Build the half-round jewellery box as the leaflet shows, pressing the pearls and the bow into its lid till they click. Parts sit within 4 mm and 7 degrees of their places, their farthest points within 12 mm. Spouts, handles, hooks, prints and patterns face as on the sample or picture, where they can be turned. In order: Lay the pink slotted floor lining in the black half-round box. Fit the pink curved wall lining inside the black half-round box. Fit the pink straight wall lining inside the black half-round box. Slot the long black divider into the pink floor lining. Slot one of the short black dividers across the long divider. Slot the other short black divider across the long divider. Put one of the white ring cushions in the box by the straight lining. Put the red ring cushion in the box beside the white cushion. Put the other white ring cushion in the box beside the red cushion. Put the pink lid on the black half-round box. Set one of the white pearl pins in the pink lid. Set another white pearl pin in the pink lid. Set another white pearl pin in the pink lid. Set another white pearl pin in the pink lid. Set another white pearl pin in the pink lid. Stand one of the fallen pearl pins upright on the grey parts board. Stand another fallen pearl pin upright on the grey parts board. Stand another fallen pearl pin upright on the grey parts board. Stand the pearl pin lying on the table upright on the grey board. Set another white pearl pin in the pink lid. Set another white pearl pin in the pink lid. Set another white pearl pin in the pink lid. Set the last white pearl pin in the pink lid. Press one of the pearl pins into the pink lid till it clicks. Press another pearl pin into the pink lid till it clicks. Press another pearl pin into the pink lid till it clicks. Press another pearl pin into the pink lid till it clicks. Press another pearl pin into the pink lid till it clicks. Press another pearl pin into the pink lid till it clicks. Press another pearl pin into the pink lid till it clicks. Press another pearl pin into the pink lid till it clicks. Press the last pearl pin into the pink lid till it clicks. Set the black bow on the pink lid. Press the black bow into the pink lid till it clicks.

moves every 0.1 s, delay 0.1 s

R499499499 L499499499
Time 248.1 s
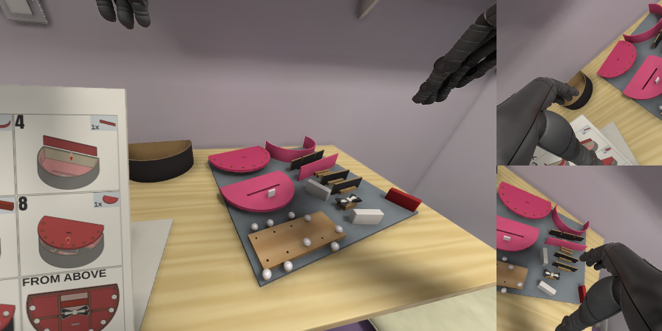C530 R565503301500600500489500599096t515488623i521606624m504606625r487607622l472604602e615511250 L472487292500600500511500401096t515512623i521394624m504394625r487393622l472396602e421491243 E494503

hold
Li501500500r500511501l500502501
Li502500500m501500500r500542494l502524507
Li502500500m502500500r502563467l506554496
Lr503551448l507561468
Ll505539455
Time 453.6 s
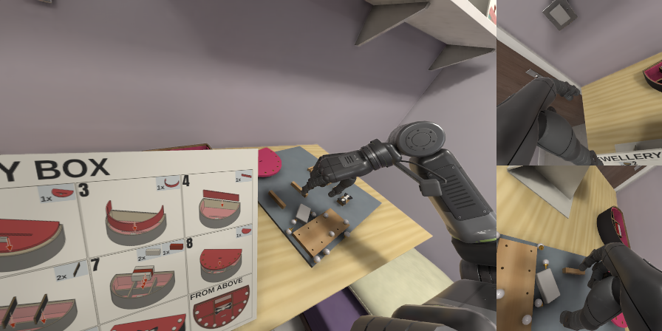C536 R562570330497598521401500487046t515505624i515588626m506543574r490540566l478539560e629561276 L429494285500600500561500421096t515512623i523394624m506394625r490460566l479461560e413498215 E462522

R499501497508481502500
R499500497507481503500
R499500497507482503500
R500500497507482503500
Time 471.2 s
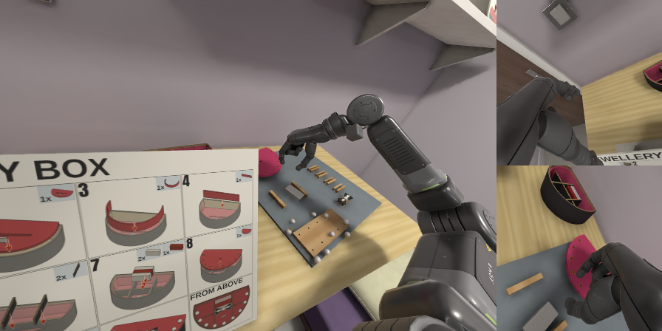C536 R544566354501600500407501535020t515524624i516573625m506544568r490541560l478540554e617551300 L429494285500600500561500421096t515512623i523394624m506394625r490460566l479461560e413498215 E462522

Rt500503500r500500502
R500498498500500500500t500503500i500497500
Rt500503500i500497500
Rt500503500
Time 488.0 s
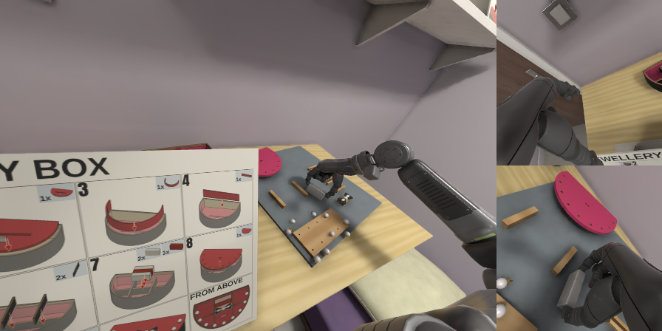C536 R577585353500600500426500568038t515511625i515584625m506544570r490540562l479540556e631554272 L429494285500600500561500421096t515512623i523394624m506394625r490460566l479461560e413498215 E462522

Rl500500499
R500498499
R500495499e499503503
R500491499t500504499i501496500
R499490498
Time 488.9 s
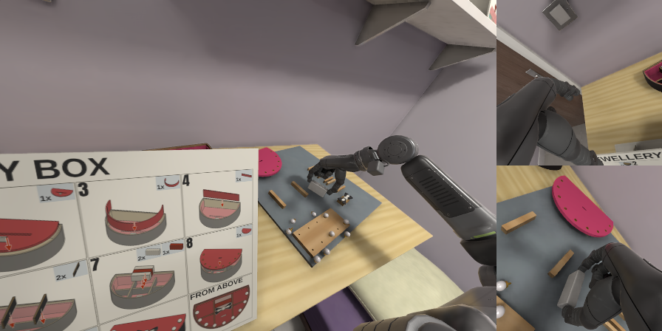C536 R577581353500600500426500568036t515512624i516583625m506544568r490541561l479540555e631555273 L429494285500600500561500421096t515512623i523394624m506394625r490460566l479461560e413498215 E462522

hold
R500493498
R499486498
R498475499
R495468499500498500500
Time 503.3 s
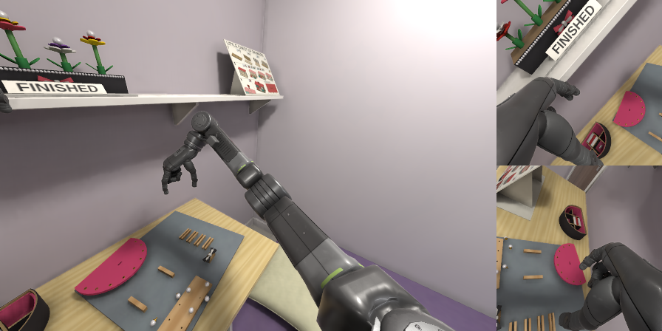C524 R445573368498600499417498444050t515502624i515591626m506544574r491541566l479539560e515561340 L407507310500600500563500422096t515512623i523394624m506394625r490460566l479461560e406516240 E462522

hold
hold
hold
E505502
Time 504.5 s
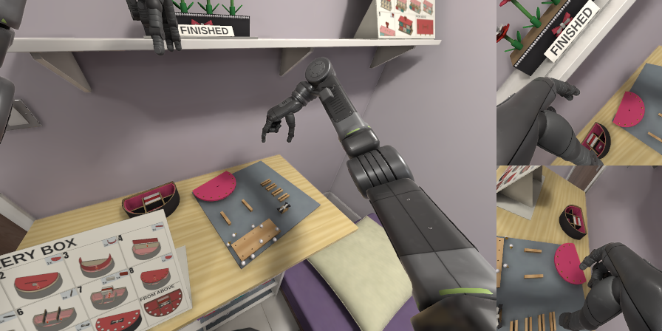C539 R534568377498600500400498500050t515502624i515591626m506544574r491541566l479539560e575556315 L469501350500600500508500400096t515512623i523394624m506394625r490460566l479461560e428510293 E496537

hold
hold
hold
hold
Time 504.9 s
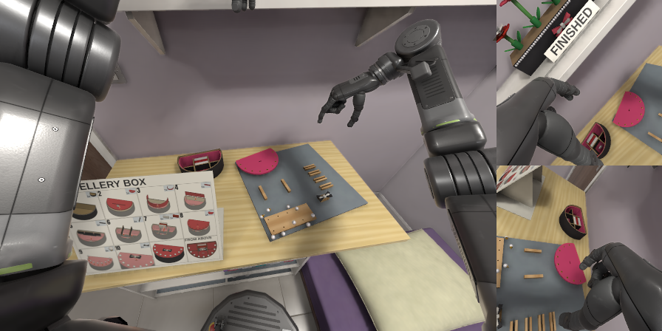C545 R567566366498600501403498523050t515502624i515591626m506544574r491541566l479539560e593554296 L498499355500600500485500401096t515512623i523394624m506394625r490460566l479461560e445508309 E509542

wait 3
L500500499
L501501501502499500500
L504504505503499500500e498501500
L506509509505498501500e495500500
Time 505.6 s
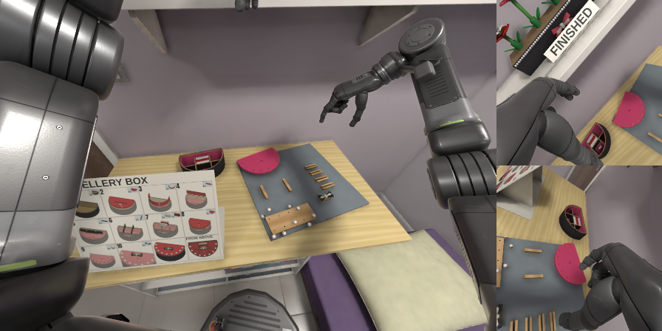C545 R568566366498600501403498523050t515502624i515591626m506544574r491541566l479539560e594554296 L499500356500600501485501401096t515512623i523394624m506394625r490460566l479461560e446508310 E509542

L509514512507497501500e493501501
L511519514508498501500e492502502
L512527517507498501500e490503501
L511535519506498501500e489504501
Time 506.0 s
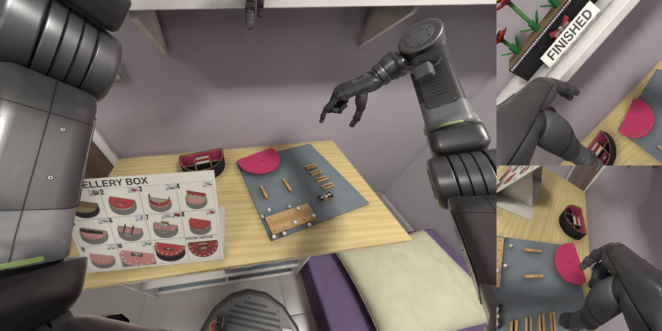C545 R568566366498600501403498523050t515502624i515591626m506544574r491541566l479539560e594554296 L502506361498600509488509401096t515512623i523394624m506394625r490460566l479461560e443509310 E509542

L510543519506499501500e487505502
L507551519e485505502
L503560518e485505502
L498565515498499499500e485505501
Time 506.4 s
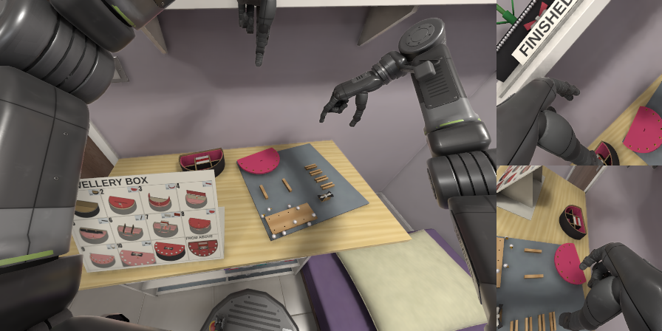C545 R568566366498600501403498523050t515502624i515591626m506544574r491541566l479539560e593554296 L507523370496598517489517402096t515512623i523394624m506394625r490460566l479461560e438510311 E509542

L493567510496499499500e486505501
L489566505495499499500e486505500
L485563501494498498500e487504500
L483559498493497498500e489504500
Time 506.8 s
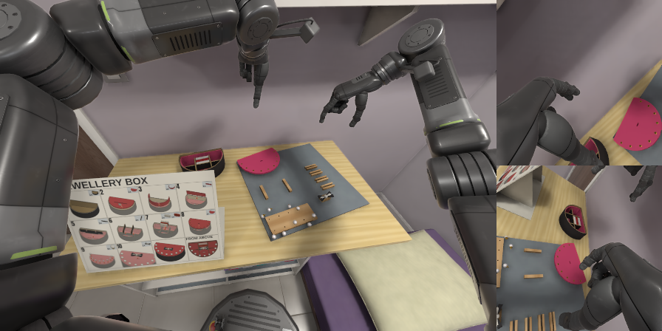C545 R568566366498600501403498523050t515502624i515591626m506544574r491541566l479539560e594554296 L505550374496599512491512401096t515512623i523394624m506394625r490460566l479461560e432512310 E509542

L483550497493497498500e491504500
L486540495494498498500e492504500
L489527496495498498500e494503500
L493514496497499499500e497501500
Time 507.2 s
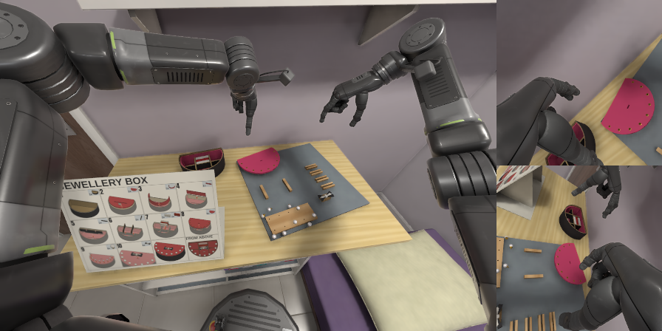C545 R568566366498600501403498523050t515502624i515591626m506544574r491541566l479539560e594554296 L499572373499600503495503400096t515512623i523394624m506394625r490460566l479461560e428513310 E509542

L497505498
L499500498
hold
hold
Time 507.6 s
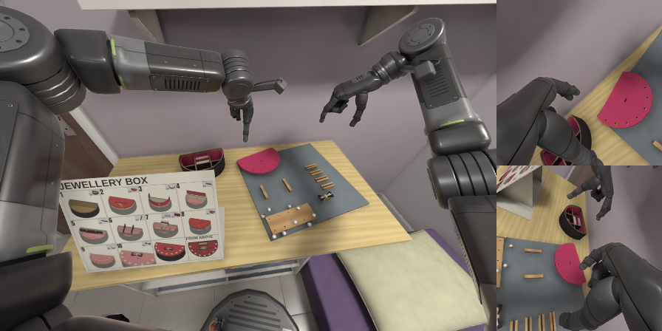C545 R568566366498600501403498523050t515502624i515591626m506544574r491541566l479539560e594554296 L497576372500600500496500400096t515512623i523394624m506394625r490460566l479461560e427514310 E509542

hold
hold
hold
L499498498
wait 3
Rt505502501i500503499m500500501
Rt532520499i502517496m499499515r499499505l500499501
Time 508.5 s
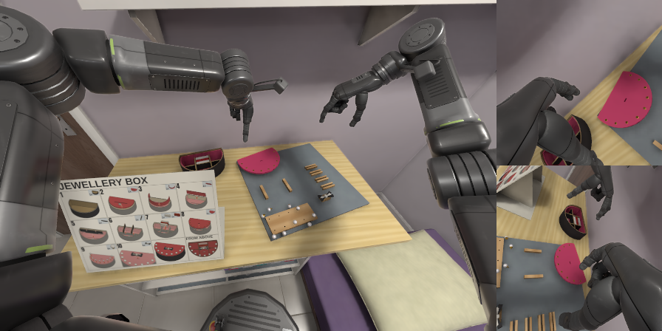C545 R568566366498600501403498523050t515502624i515591626m506544574r491541566l479539560e594554296 L497576372500600500496500400096t515512623i523394624m506394625r490460566l479461560e426513310 E509542

Rt553546487i506531489m497529545r498509534l499500516
Rt550569468i508540480m497581544r493551554l493522540
Rt517577454i509532479m499602514r493595532l483565536
Rt488561460i506519484m501577486r494589501l482580509
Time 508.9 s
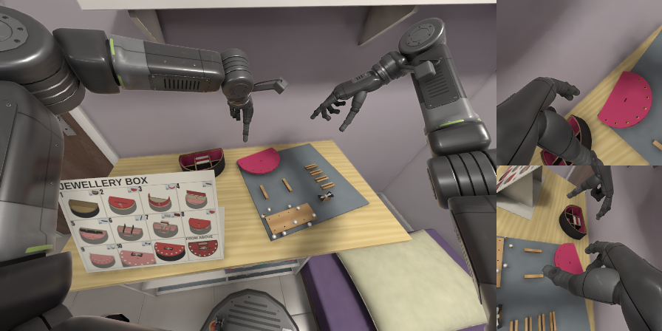C545 R568566366498600501403498523040t574556605i521628611m503594627r487566616l477548591e594554296 L497576372500600500496500400096t515512623i523394624m506394625r490460566l479461560e426513310 E509542

Rt481535476l485560486
Rt493510492i500499501m500507494r500514489l494525484
Rt497494505i494476519m499480512r501494504l497504496
Rt494479513i491445528m499432516r503454516l502479513
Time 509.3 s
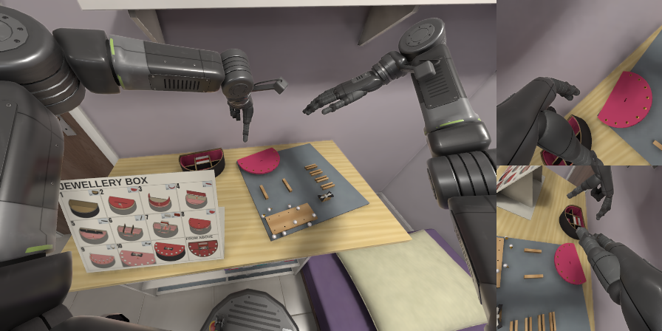C545 R568566366498600501403498523025t560602574i525638602m504647608r483638604l458620588e594554296 L497576372500600500496500400096t515512623i523394624m506394625r490460566l479461560e426513310 E509542

Rt483465513i492421521m501404483r506414496l512438511
Rt471457503i498432506m503423455r506416459l519423481
Rt471462495i501458497m502464454r504451451l515444460
Rt480477494i501486497l510479465
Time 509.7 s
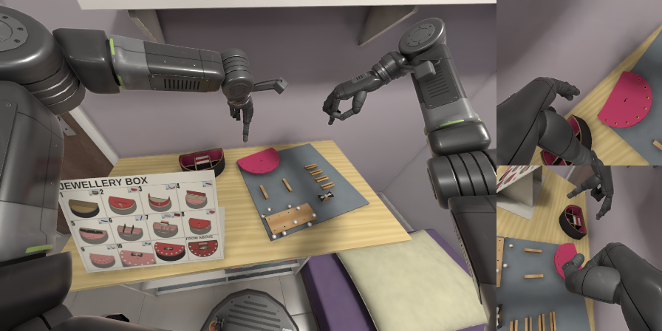C545 R568566366498600501403498523000t537563586i517556627m505546588r489544588l471546588e594554296 L497576372500600500496500400096t515512623i523394624m506394625r490460566l479461560e426513310 E509542

Rt490489496i500497499m500499493
Rt496497497r500500494l501500495
R499501500500501500500t498498499l500501496 L499501500
R497506503500503501500t498498499i500498500 L499506502
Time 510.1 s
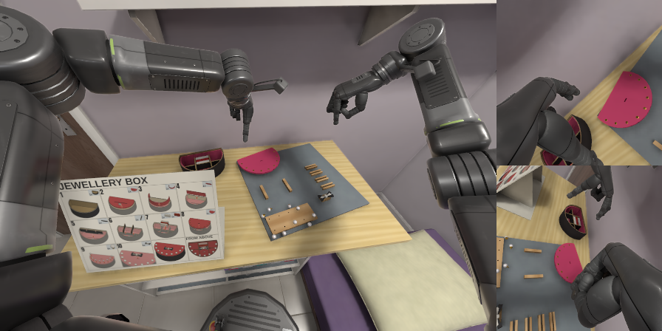C545 R568566366498600501403498523000t523546581i517549625m506544575r490540568l478538562e594554296 L497576372500600500496500400096t515512623i523394624m506394625r490460566l479461560e426513310 E509542

R494513507501506503500i500499500 L499515506
R491520512502508504500 L499525511
R488528517502512505500 L499534515
R484536521503515507500 L498542519e509523512
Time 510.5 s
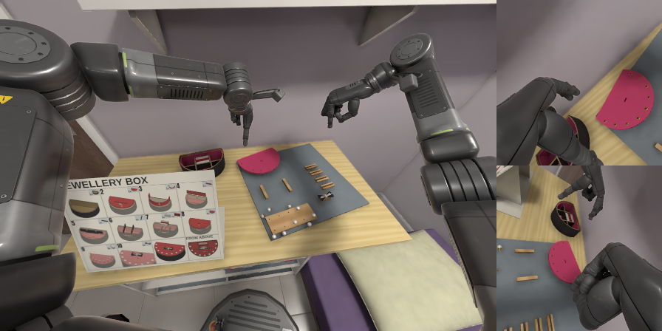C545 R565572370494600503406494532000t521544581i517548624m506544575r490540566l478539560e594558296 L497584376500600500496500400096t515512623i523394624m506394625r490460566l479461560e427517312 E509542

R482541523504517508500 L498549521e512527513
R482543525504518508500 L497551522e512531513
R482544525505518507500 L497552522e514534513
R481544526506519507500 L497551522e516535511
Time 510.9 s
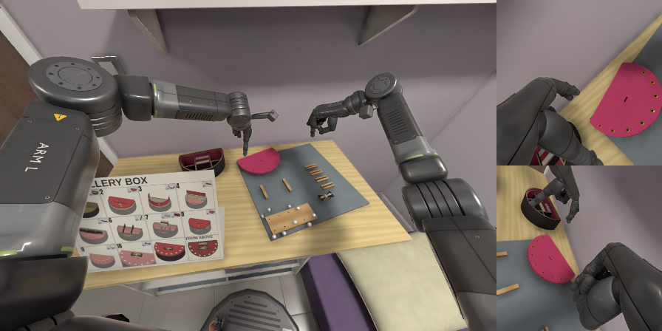C545 R558589381485598509417482553000t521544581i517548625m506544575r490540566l478539560e592571294 L496604384500600500496500400096t515512623i523394624m506394625r490460566l479461560e431528317 E509542

R481544525507519507500 L498546520e516533509
R481544525507518506500 L498539516e514531507
R481544525507518506500 L499529513e512526505
R480541524507518505500 L499518509501499499500e509515502
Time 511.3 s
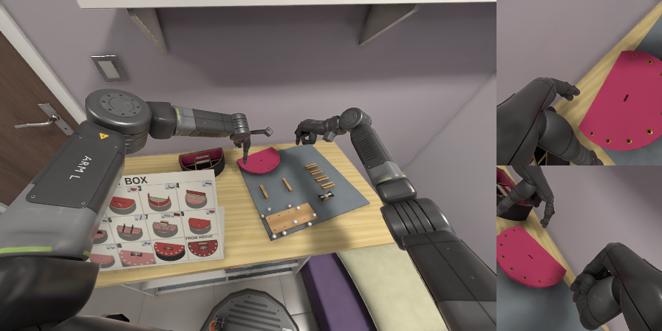C545 R550608392480595522435470570000t521544581i517548625m506544575r490540566l478539560e588585291 L495622392500600499496499400096t515512623i523394624m506394625r490460566l479461560e437541321 E509542

R481541521507517505500 L499512504e506510501
R484533519507514503500 Le503506501
R489525514505511502500
R492517509503508501500
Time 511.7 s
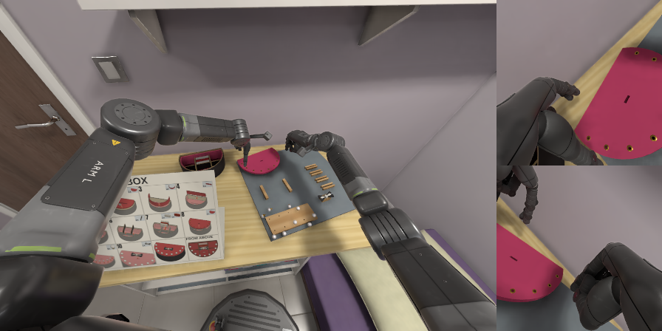C545 R543625402480592535456460580000t521544581i517548625m506544575r490540566l478539560e578594290 L495627395500600500496500400096t515512623i523394624m506394625r490460566l479461560e440546322 E509542

R495509505502505501500
hold
hold
hold
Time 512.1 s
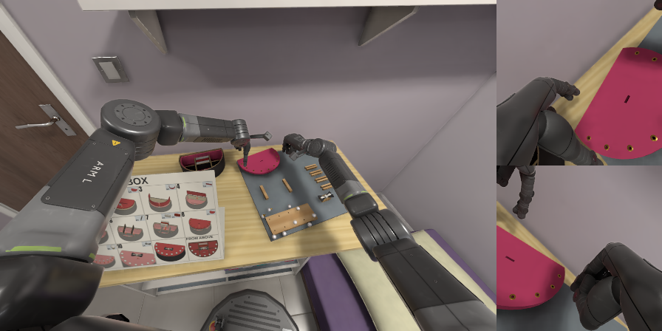C545 R541627403481591537459458581000t521544581i517548625m506544575r490540566l478539560e576595290 L495627395500600500496500400096t515512623i523394624m506394625r490460566l479461560e439546322 E509542

hold
hold
hold
R501499499
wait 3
Re503497501
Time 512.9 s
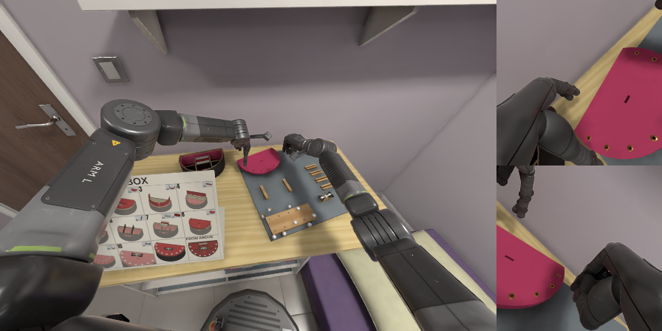C545 R542627403481591537459458581000t521544581i517548625m506544575r490540566l478539560e576595290 L495627395500600500496500400096t515512623i523394624m506394625r490460566l479461560e439546322 E509542

Re509493502
R500498499e512489503
Re512487504
Re511486504
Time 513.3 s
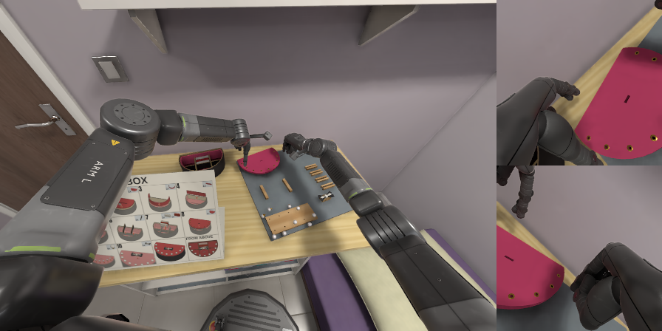C545 R542627403481591538459458581000t521544581i517548625m506544575r490540566l478539560e579593291 L495627394500600500496500400096t515512623i523394624m506394625r490460566l479461560e439546322 E509542

Re510486504
Re509485504
Re508485504
Re507485504
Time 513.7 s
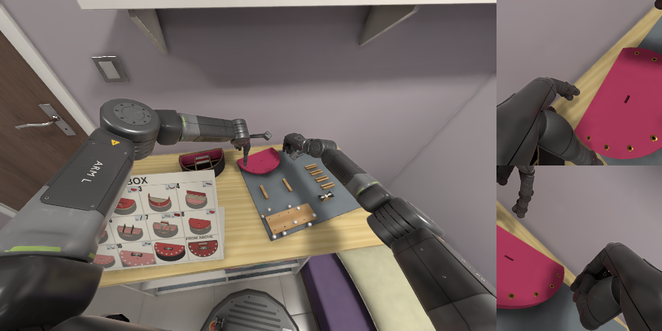C545 R542627404481591538459458581000t521544581i517548625m506544575r490540566l478539560e584587292 L495627394500600500496500400096t515512623i523394624m506394625r490460566l479461560e439545322 E509542

hold
hold
hold
R499502497 L499503498
R499507495501500500500 L499508497500501500500
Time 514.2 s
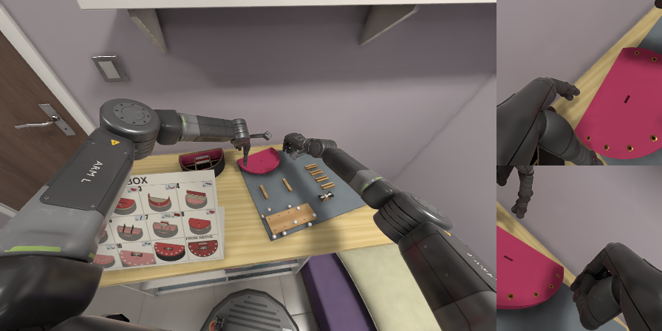C545 R542627403481591538459458581000t521544581i517548625m506544575r490540566l478539560e586583293 L495626394500600500496500400096t515512623i523394624m506394625r490460566l479461560e439546322 E509542

R499514495501501499500e498504498 L500515497e499517501
R500517496 L500518497500501500500e500520501
R499516497 L499518498
R499515497 L499514499
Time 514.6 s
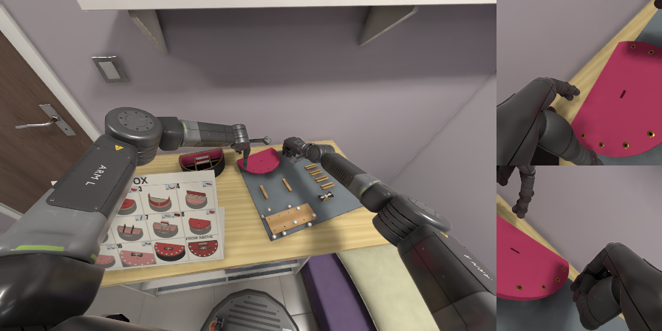C545 R542633402482591538460458581000t521544581i517548625m506544575r490540566l478539560e585586292 L495633394500600500495500400096t515512623i523394624m506394625r490460566l479461560e439552322 E509542

R499511498 L500510499
R500507499 L500508498
R500503499 L500504498
L500501499
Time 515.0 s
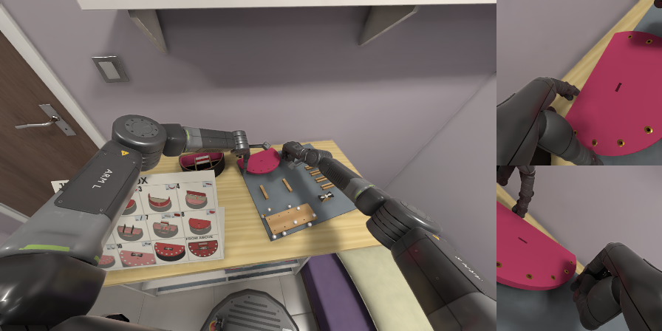C545 R542637402482591538460458581000t521544581i517548625m506544575r490540566l478539560e583588292 L495638394500600500495500400096t515512623i523394624m506394625r490460566l479461560e439554322 E509542

hold
R499498498
L500498499
hold
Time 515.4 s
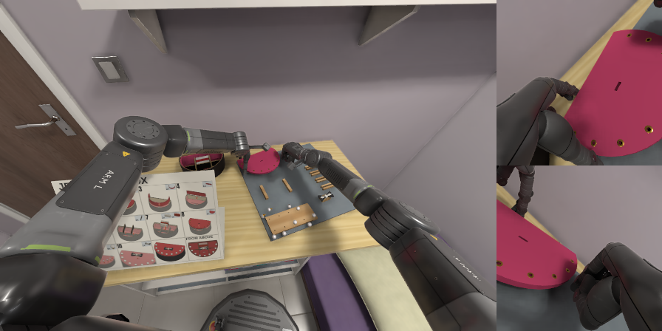C545 R542638402482591538460458581000t521544581i517548625m506544575r490540566l478539560e582588292 L495638394500600500495500400096t515512623i523394624m506394625r490460566l479461560e440555322 E509542

hold
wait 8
R499498498 Lt500496501i500508501m500504500
Lm500505500
R498498498 Lt500496501i501507501m500505500
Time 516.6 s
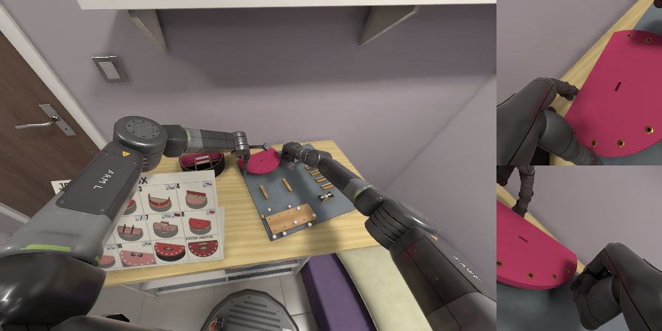C545 R541638402482591538460458581000t521544581i517548625m506544575r490540566l478539560e583588292 L495638394500600500495500400096t515511623i523396625m506395625r490460566l479461560e440555322 E509542

Lt500493501i501500500m500505500
Lm500505500
R498498498 Lt500499500m500505500
Lm500505500
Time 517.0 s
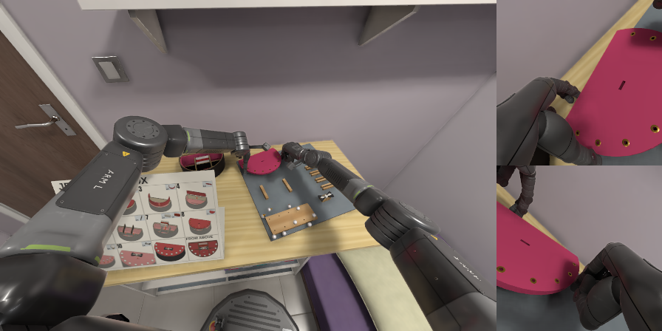C545 R541638402482591538460458581000t521544581i517548625m506544575r490540566l478539560e583588292 L495638394500600500495500400089t515505625i524401625m506402625r490460566l479461560e440555322 E509542

Lm500505500
R499499498 Lm500505500
R498499498 Lm500505500
Lm500505500
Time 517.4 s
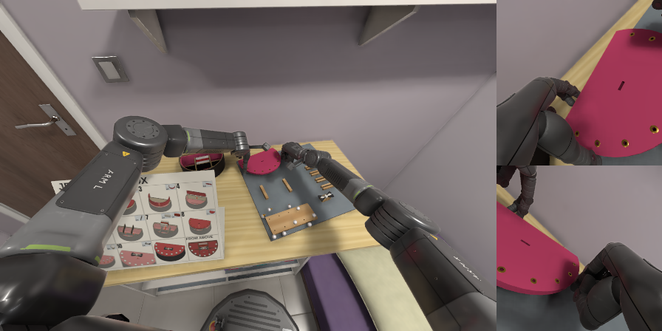C545 R541638402482591538460458581000t521544581i517548624m506544575r490540566l478539560e583588292 L495638394500600500495500400088t515507624i524400625m506408625r490460566l479461560e440555322 E509542

R497498498 Lm500505500
R496498498 Lm500505500
R496498498 Lm501505500
R496499498 Lt501494502i500503501m501501500l500500499
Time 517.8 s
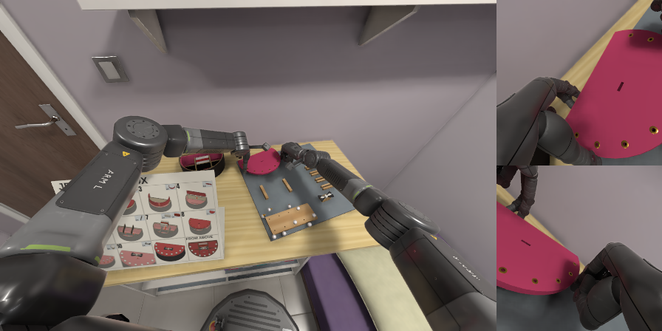C545 R540638402482591538460458581000t521544581i517548624m506544575r490540566l478539560e582588292 L495638394500600500495500400086t514508624i524400625m506414625r490460566l479461560e440555322 E509542

R496499498 Lt501488502i499505501m500501500r500500497l500500498
Ri500501500 Ll500500497
Lt503489502m500503500r500500497
Ri500499500 Lr500500497l501500497
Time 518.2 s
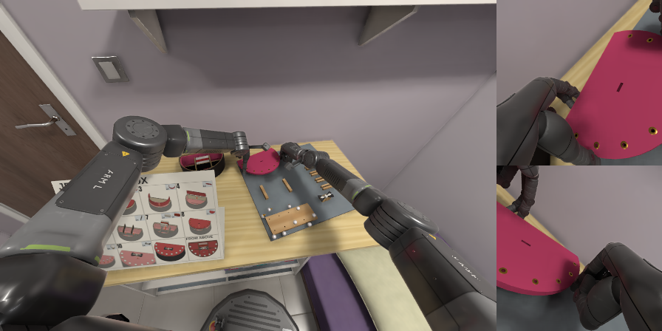C545 R539638402482591539460458581000t521544581i517547624m506544575r490540566l478539560e582588292 L495638394500600500495500400083t513506624i523402626m506413626r490460564l479461558e439555322 E509542

Ri500500501 Lm501504499r500500497
Lr500500497l501499498
R498498497i500501500 Li501504501r500500497l500500498
R498495497 L502495499
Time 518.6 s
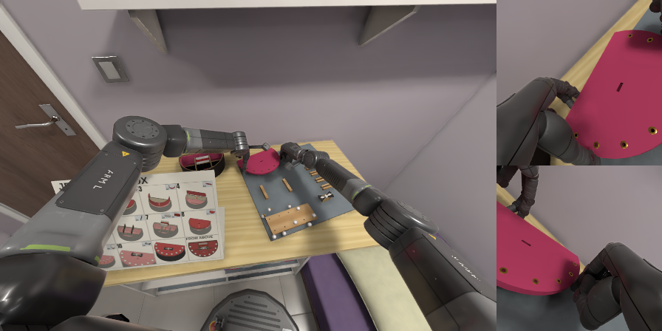C545 R539638402482591539460458581000t521544581i517547624m506544575r490540566l478539560e582588292 L495638394500600500495500400083t513506624i523402626m506413625r490460561l479461555e439555322 E509542

R498491498 L502491499t504491502m500504500r500499498l500499498
R498485498 L502485499
R498480498 L502481498
R498474498 L502475498r499499499l500499499
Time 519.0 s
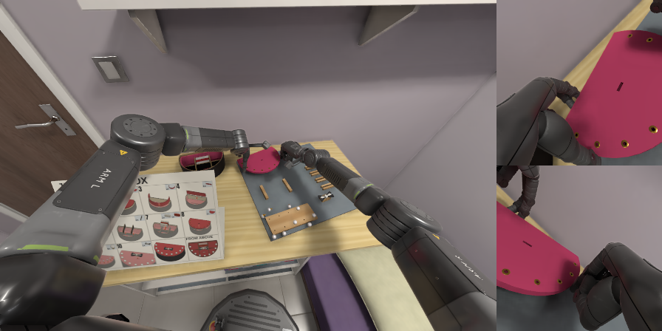C545 R539635402482591538460458581000t521544580i518545624m506544575r490540566l478539560e585586292 L495635394500600500495500400083t514506624i524402626m506413625r491460558l479459553e438552322 E509542

R498471498i499504501 L501471498e498483500
R498472498 L501472499
R498476498 L502476499r500499499
R498481498i499505501e504490502 L502482499
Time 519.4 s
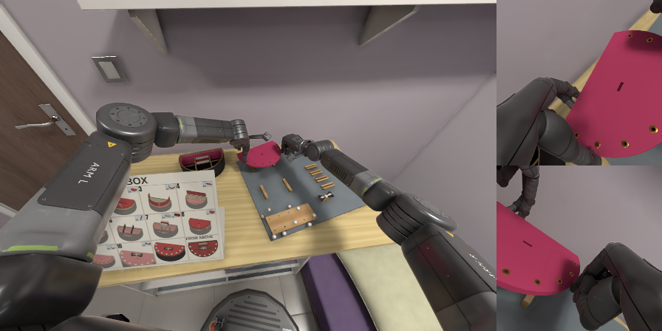C545 R539625402482591539460458581000t521544580i518546624m506544575r490540566l478539560e588583292 L495625394500600500495500400083t514506624i524402626m506413625r490459558l479459552e437547321 E509542

R498486498 L501486499
R498491498i499505502 L501491498
Ri499506502
hold
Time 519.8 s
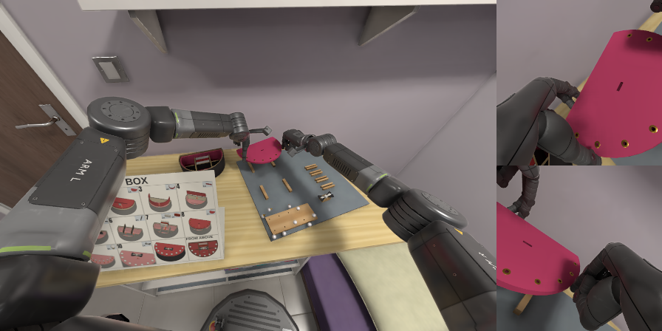C545 R539620402482591538460458581000t521544580i517547624m506544575r490540566l478539560e589580293 L495621394500600500495500400083t515506624i523402626m506414625r490458557l479459552e436544321 E509542

R498498499
Lt500491501r500499499
hold
Ri500501500
R495498497 L499498499
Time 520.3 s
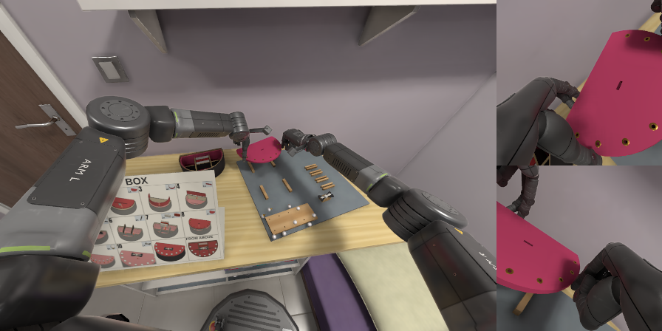C545 R539620402482591538460458581000t521544580i517550625m506544575r490540566l478539560e589580293 L494620394500600500496500400082t515505624i523402626m506414625r490458556l479459552e436544321 E509542

R490497496500501500500 L494498499500502500500
R483497495500502500500i499504501 L486497498500503500500
R476497494500502500500i499505501 L480496498500503500500
R470497492500503500500 L474496498500504499500
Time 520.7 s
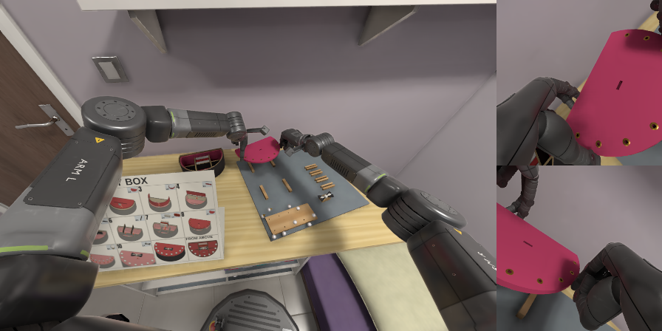C545 R536620401483591539461458582000t521544580i517550625m506544575r490540566l478539560e588581293 L491620394500600500494500400081t514504624i523402626m506414625r490458556l479459552e433544321 E509542

R466496491500504500500i500497499 L470496498500505499500e474496494
R463495491500504500500 L467496499500505499500
R463495491500504500500i501496499 L467495499500505500500
R464495491500504500500i500498499 L468496498500505500500
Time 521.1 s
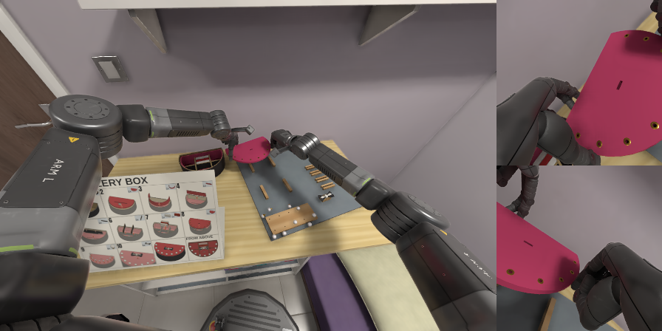C545 R523619398486591539466458584000t521544580i517549624m506544575r490540566l478539560e582585294 L478619393501600500488500401080t513504624i523402626m506415625r490458556l479459552e419542317 E509542

R464495491500504500500i499504501 L467496498500505500500
R464496491500504500500i500499500e475505504 L467496498500505499500e476499490
R464496492501504500500i499503501e474503504 L467496498500504500500t503492501i501505500m500503499
R467498493501504500500i500498500e474503504 L466498498500504500500t500495501i500503500m500502500
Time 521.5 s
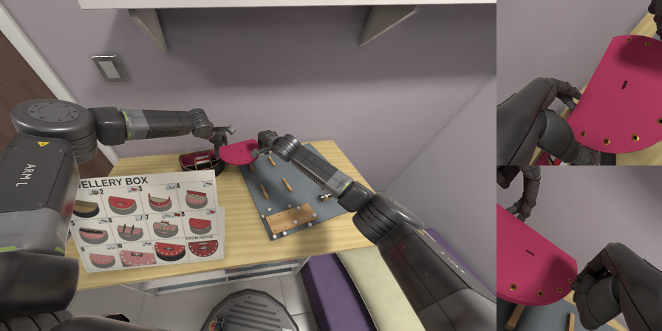C545 R510618395488591540470458586000t521544580i517550625m506544575r490540566l478539560e575588295 L466618393501600500482500402074t515499625i524405626m506416625r490458556l479459552e411542314 E509542

R467500493500504500500 L467500498500504500500t500504499i500497499m500501500r500501505l500501504
R467501493500504500500 L466501499500503500500t499501499i500501500m500504501r500502510l500502508
R468501494500503500500e473499504 L468500499500503500500t500502498i500502499m500505500
R480500495e483497503 L479500498t500498499
